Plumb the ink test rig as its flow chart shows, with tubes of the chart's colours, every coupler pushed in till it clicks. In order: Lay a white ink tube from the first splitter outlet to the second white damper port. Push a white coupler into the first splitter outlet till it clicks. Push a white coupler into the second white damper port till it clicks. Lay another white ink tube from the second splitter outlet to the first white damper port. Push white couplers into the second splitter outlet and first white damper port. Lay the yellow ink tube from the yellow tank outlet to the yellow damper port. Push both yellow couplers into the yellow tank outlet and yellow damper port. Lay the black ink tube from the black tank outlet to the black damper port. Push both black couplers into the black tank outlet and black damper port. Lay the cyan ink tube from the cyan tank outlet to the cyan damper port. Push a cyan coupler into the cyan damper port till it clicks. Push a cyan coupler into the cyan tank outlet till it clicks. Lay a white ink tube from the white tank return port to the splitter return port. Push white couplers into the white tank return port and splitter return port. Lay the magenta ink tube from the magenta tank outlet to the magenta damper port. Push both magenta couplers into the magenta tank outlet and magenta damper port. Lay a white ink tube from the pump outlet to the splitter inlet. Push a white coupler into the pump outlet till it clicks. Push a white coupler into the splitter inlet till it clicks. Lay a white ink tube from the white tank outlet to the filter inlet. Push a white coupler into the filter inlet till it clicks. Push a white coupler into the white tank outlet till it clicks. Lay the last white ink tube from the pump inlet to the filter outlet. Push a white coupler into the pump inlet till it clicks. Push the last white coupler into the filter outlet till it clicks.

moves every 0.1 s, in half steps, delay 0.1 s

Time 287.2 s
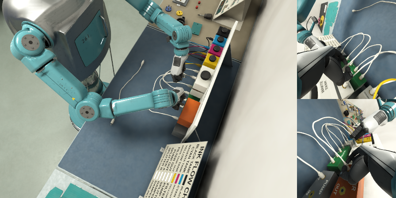C564 R552735360542588479544500590004t520533606i518559608m506545563e455704342 L555733395546589499543479588002t518465606i520443607m506454562e516707475

Rt500497500
R496500501t499499500i500503500m500499505
R500500500t498500500m500498507
Rm500498507
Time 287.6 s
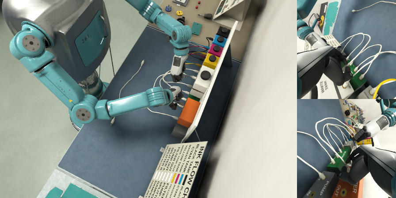C564 R550735361546586477544500590008t520531606i518562608m506544565e451708341 L555733395546589499543479588002t518465606i520443607m506454562e516707475

Rm500500506
Rt499500500m500500505
hold
Rm500500502
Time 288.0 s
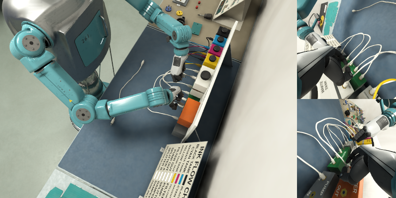C564 R550736361546586477544500590007t518531606i518563608m506543573e451708341 L555733395546589499543479588002t518465606i520443607m506454562e516707475

Rt500503500i500497500
Rt500505500i500495500
Ri500495500
Ri501495500
Ri501495500
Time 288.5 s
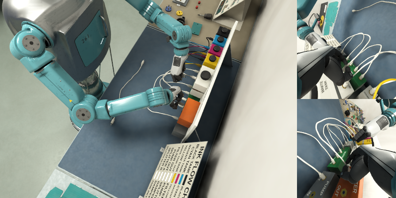C564 R550736361546586477544500590001t518535606i518558608m506543574e451708341 L555733395546589499543479588002t518465606i520443607m506454562e516707475

Rt500501500i501495499
Rt500500499i500497498
Rt501509494i502490493m500500498
Rt502517489i503485488m500500497
